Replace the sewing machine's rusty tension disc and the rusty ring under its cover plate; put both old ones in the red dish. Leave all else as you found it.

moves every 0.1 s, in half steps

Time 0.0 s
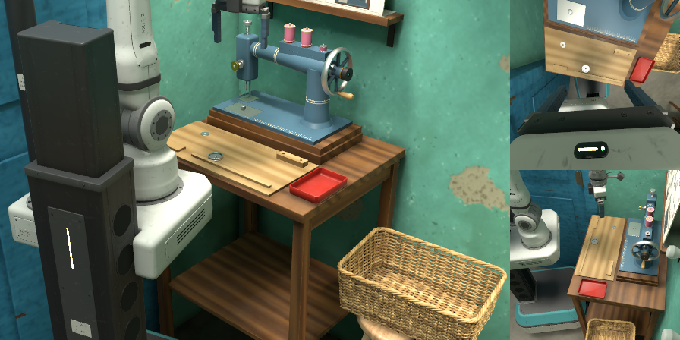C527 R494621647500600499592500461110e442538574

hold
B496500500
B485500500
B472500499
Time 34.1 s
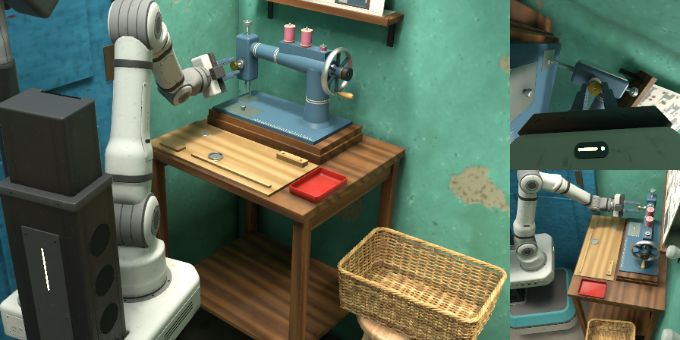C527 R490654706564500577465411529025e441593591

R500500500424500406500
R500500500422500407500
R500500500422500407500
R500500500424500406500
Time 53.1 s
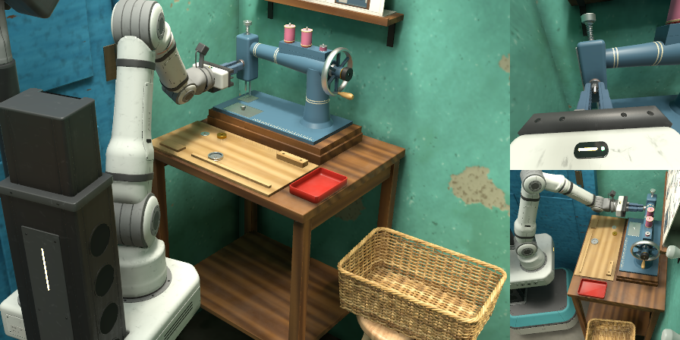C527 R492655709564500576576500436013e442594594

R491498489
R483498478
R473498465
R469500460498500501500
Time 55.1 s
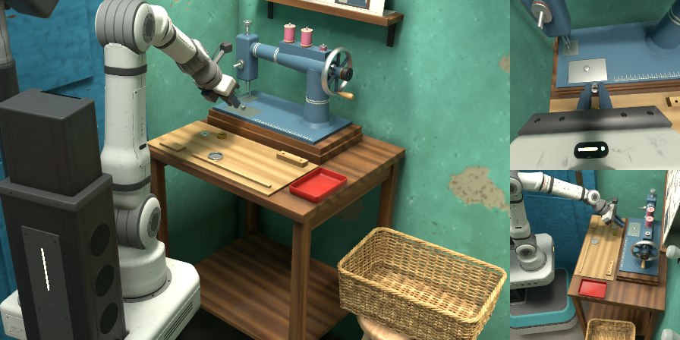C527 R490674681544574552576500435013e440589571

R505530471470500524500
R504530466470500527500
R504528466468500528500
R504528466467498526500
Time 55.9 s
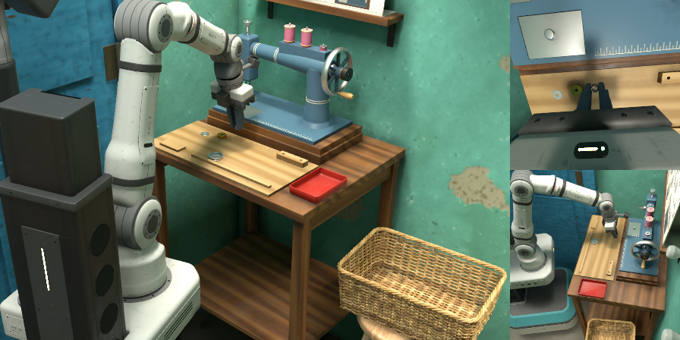C527 R492685667510599513577500436013e447591582

R503530472475500521500
R503534479479500516500
R501536487487500509500
R501532494
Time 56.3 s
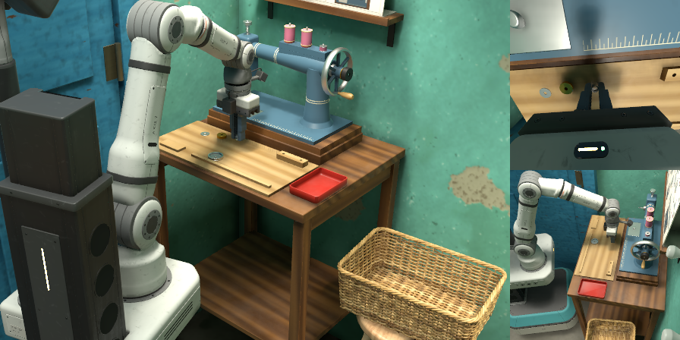C527 R493692664500600500577500436013e452594589

R501526497
R501518497
hold
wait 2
R500502500
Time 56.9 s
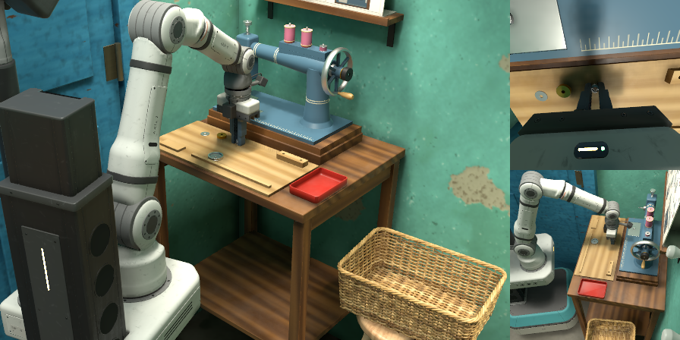C527 R493695663500600500577500436013e453594590

R500502500498500501510
hold
R500500500
hold
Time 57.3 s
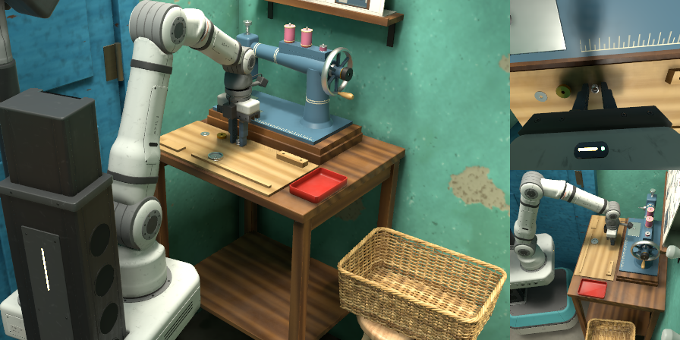C527 R493695663500600500577500436023e453594590

hold
hold
R500492500
R500482500502500499500
R500470507508500495500
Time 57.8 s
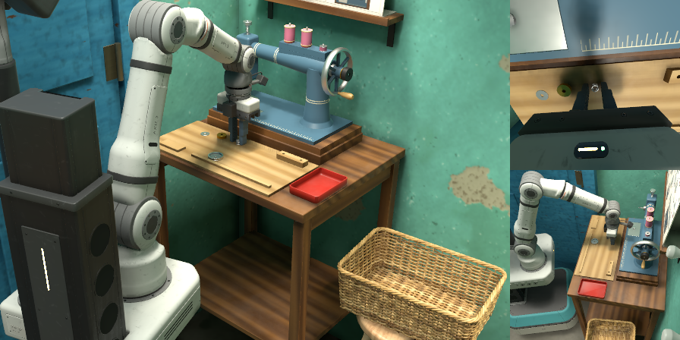C527 R493693663500600500577500436023e452594589

R498466516514500488500
R498464526521500481500
R498470533526500478511
R496470538531500475500
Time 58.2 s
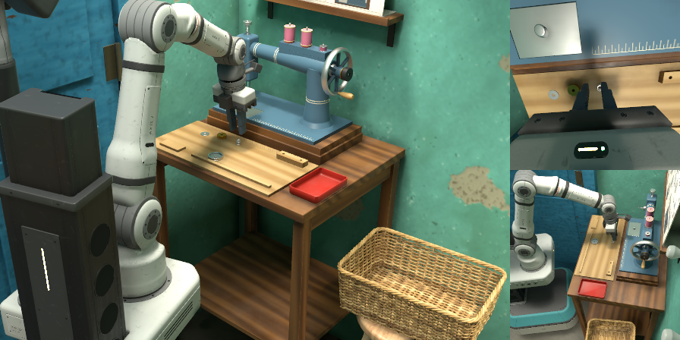C527 R492687668511599513577500436023e448592583

R496472538531500475500
R495470539533500474500
R498470537533500474500
R496468538533500474500
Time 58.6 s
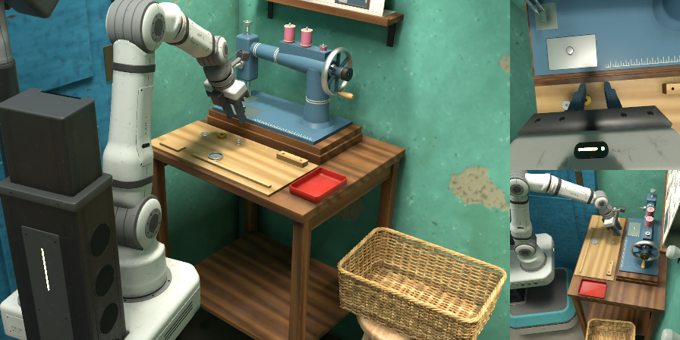C527 R492682675526591531576500436034e443590577

R497468535533500474500
R497468535531500475500
R496470534530500476500
R495474532526500478500
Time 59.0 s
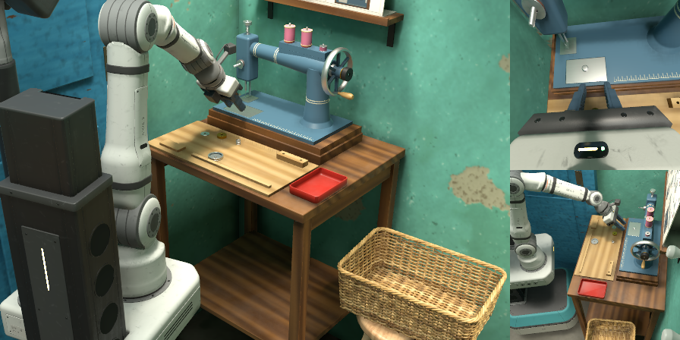C527 R491675683543574551576500436034e441589574

R494476528525500479500
R497476524523500480500
R497474524524500482500
R497472528526502481500
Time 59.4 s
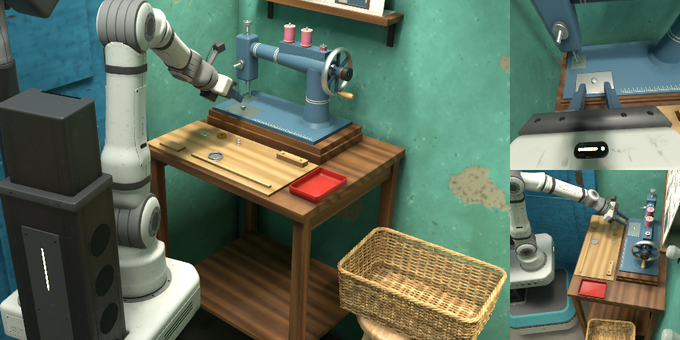C527 R490670688552558562577500436034e440589574

R496470531528502477500
R495468532531500475500
R493464533533500474500
R491462534533500474500
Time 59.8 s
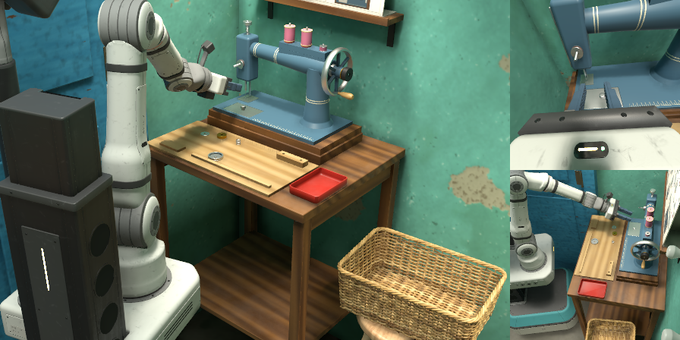C527 R489664694561535571576500435034e439590577

R493462536533500474500
R496466534531500475500
R498468533528500477500
R504476536521500481500
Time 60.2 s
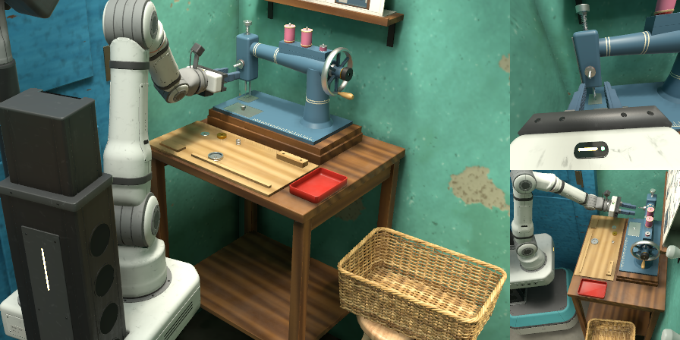C527 R488657701564509576576500435034e440592586

R514482536516500487500
R524492537
R527496535
R522498526
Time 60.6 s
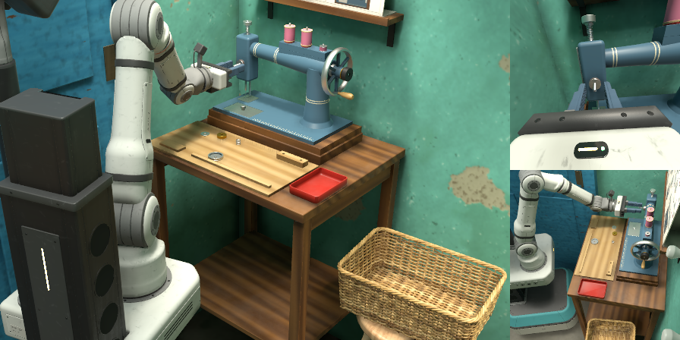C527 R492655709565500576576500435034e442594594

R513500516
hold
hold
R500500500500500500493
hold
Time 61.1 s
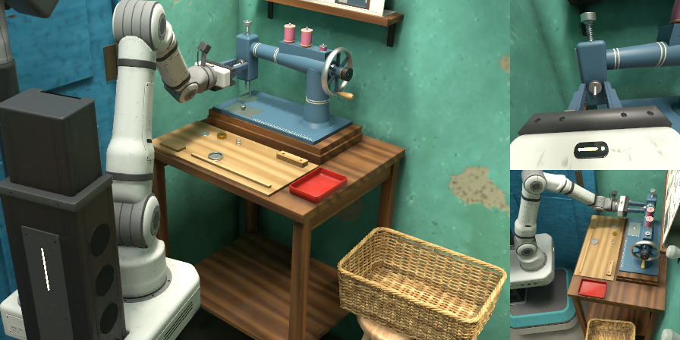C527 R494655711565500576576500435034e442595595

hold
hold
R500500500500500500493
hold
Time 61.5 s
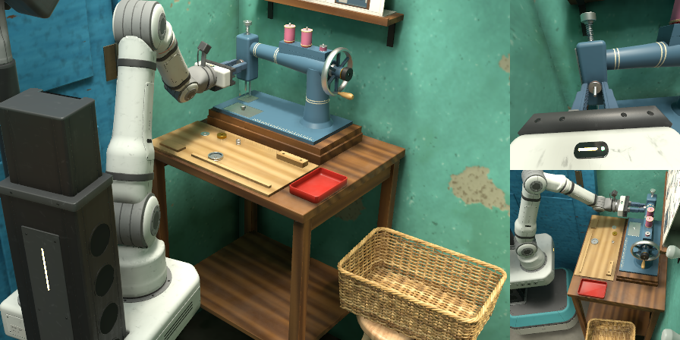C527 R494655711565500576576500435025e442595595

hold
R500500500
R500500500500500500493
R500500500500500500504
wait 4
R496498493
R490498488
R481498479
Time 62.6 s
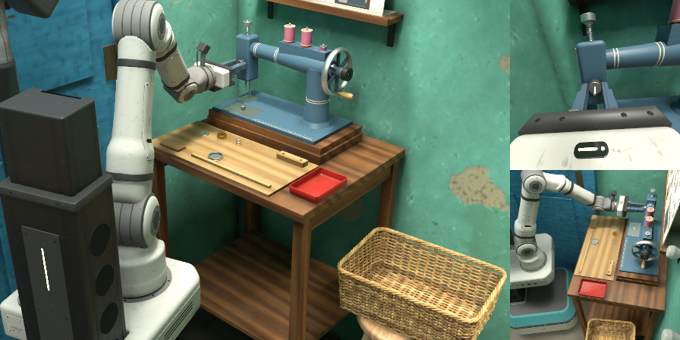C527 R493655710565500576576500435025e442594594

R477500472
R474500467
R474500467
R480504470495502503500
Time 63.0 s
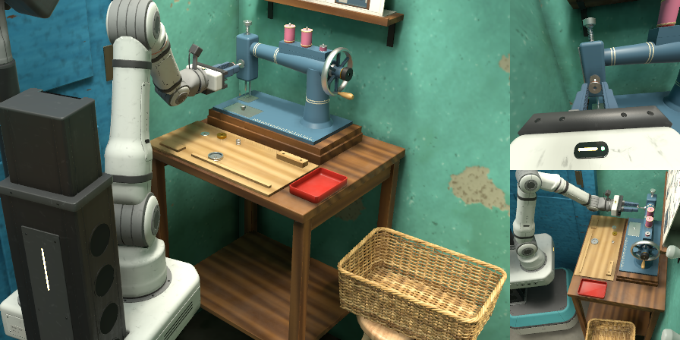C527 R488655704565500576576500435025e440593590

R490510473489506509500
R502518470483510514500
R512526468477512520500
R525528462473514525500
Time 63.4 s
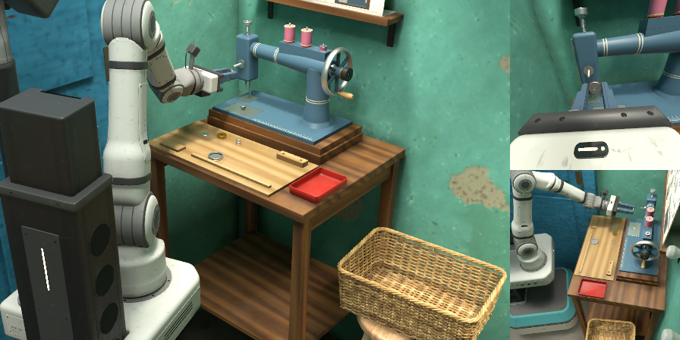C527 R487657699568511573573500432025e439591584

R531530456473514528500
R537530447474512529500
R541532442472512530500
R545530437472512530500
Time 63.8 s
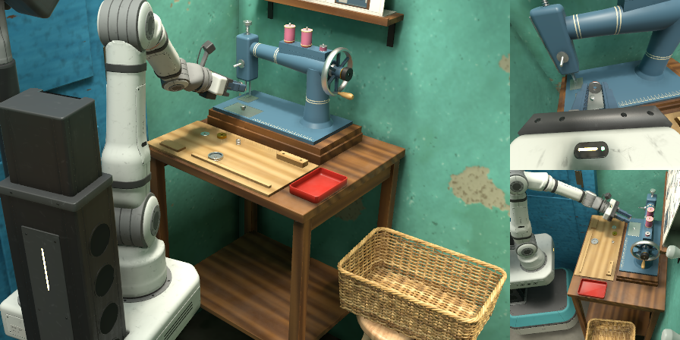C527 R494663689569537562567500426025e439589576

R547532433472510530500
R548530428475506531500
R548528428476504530500
R546526432477504527500
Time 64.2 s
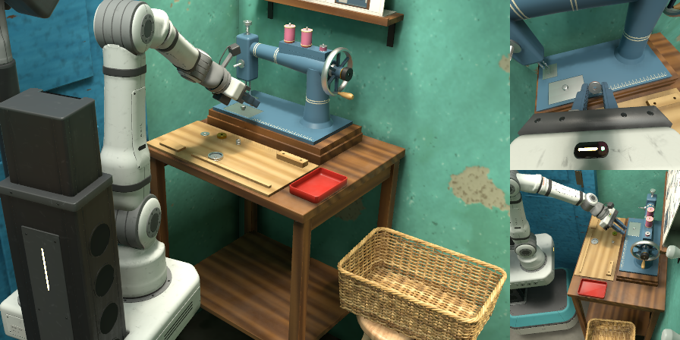C527 R504670674561563548562500422025e440588569

R544524433479502526500
R546524432479500526500
R549524425479498526500
R556528418475494528500
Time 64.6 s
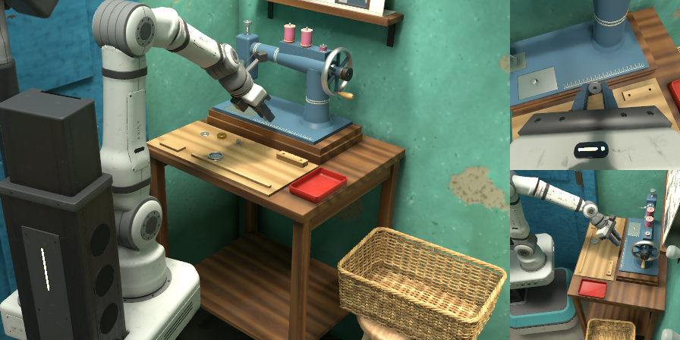C527 R513675660548579538562500421025e441588566

R559526408474492529500
R562526404474490529500
R563526403474490529500
R565526402473488528500
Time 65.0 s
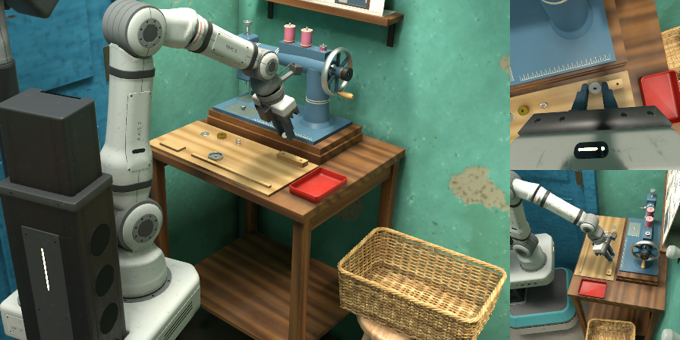C527 R525680641528593526566501425025e446589568

R565524402472486526500
R565522402473486525500
R564522405475486524500
R555518416477488520500
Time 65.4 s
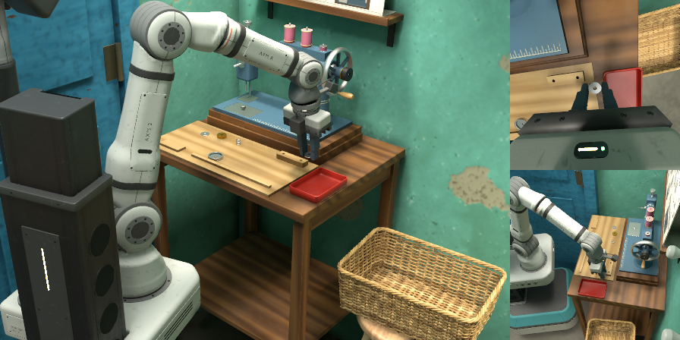C527 R538685621509599511573501431025e458591572

R546514432478490514500
R531510453485494510500
R521506470490496507500
R509502485
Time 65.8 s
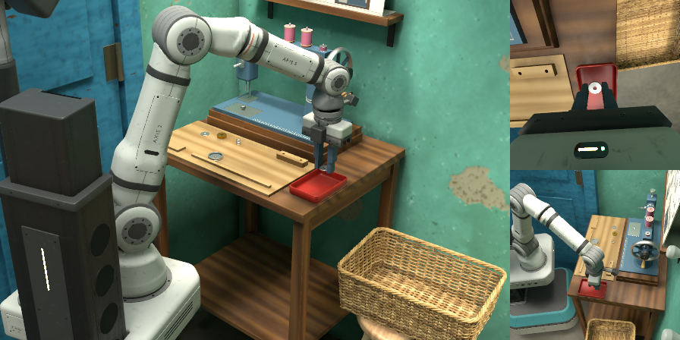C527 R545687611500600502576501435025e467594573

hold
hold
hold
hold
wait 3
